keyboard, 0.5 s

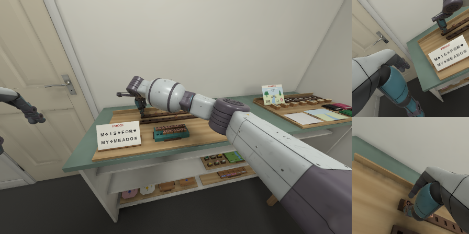R -230 389 716, -1 100 9, -11 -9 99, 13, tips 22 35 153, 23 82 155, 9 54 92. L -444 207 263, 0 100 0, 27 0 -96, 119, tips 22 14 152, 30 -130 154, 6 -130 154. Base. Head -16 31. Camera 1253, 0 52 85, 100 0 0

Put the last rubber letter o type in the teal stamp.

R> f6 x1 index 1 -2 0
